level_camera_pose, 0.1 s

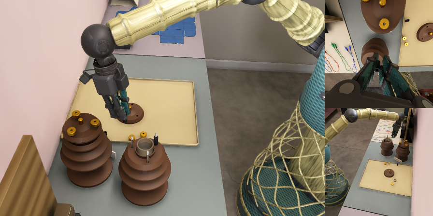R -97 638 653, 19 98 -8, 39 0 92, 13. Base. Camera 1765, 3 69 73, 100 -5 0
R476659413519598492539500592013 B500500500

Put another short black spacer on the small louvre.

R480665407521598493532500595009
